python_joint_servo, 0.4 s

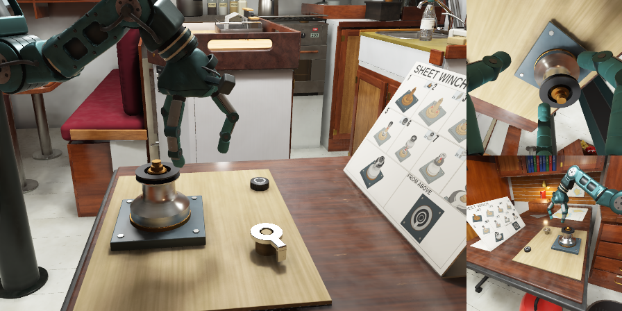R joints 17 20 101 20 -85 153, 523 -97 174, 0 0 -100, -97 -26 0, 85, tips 0 -51 152, 44 25 152, -44 25 153. Torso joints 757. Base. Camera 630 -761 417, -5 93 -36, 100 6 -1
arm.servo_j([0.299, 0.345, 1.757, 0.348, -1.490, 2.666])
arm.gripper.move(0.085)
arm.move_thumb(0.000, -0.051, 0.152)
arm.move_index(0.044, 0.025, 0.152)
arm.move_middle(-0.044, 0.025, 0.153)
torso.move(0.757)
base.move(0.000, 0.000, 0.000)

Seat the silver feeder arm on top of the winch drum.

arm.servo_j([0.310, 0.594, 1.239, 0.374, -1.236, 2.558])
arm.gripper.move(0.086)
arm.move_thumb(0.000, -0.052, 0.152)
arm.move_middle(-0.044, 0.026, 0.153)
